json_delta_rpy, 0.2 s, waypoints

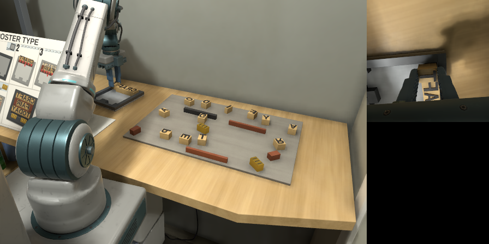R 665 217 42, 0 -1 -100, 96 -27 0, 29. Base. Camera -306 -354 503, 83 24 -51, 28 -96 2

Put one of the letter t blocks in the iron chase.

{"arm": {"position": {"x": 0.1, "y": 0.1, "z": -5.2}, "grip": 0.23}}
